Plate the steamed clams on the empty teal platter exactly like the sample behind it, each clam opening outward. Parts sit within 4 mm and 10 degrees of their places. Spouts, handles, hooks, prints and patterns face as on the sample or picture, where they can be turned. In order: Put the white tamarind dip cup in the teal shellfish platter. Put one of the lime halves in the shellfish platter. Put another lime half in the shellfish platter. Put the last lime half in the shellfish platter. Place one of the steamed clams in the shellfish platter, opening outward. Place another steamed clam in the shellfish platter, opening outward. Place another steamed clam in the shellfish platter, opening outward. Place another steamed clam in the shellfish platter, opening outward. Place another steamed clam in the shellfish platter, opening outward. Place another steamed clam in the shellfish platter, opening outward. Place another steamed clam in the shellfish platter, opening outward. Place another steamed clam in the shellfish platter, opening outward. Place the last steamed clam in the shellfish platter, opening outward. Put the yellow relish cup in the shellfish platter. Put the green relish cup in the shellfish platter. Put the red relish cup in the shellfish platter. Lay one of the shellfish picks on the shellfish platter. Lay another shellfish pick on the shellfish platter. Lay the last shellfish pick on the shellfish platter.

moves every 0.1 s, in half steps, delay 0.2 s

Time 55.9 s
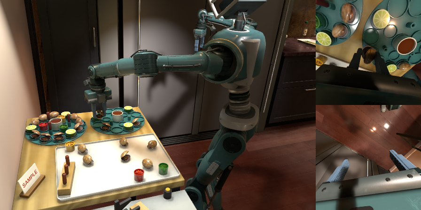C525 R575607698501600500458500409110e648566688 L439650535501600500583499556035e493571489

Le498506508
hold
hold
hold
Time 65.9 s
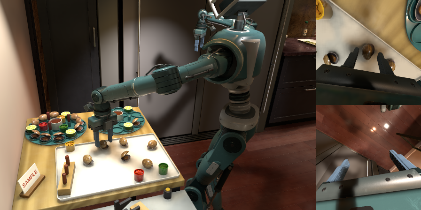C525 R575607698501600500458500409110e647567688 L452660493500600500574500567051e512576459

L498520502
L500520500e490498506
hold
hold
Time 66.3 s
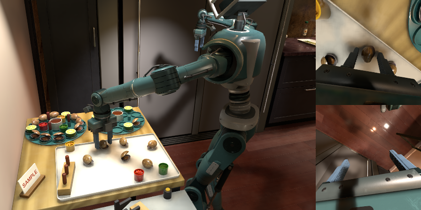C525 R575607698501600500458500409110e647567688 L452664493500600500574500567051e511576460

L500500500
L500500500500500500481
hold
L500500500
hold
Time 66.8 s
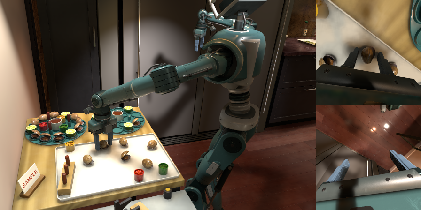C525 R575607698501600500458500409110e647567688 L452664493500600500574500567042e511576460

hold
hold
L500500500500500498496
hold
L500500500500500500500
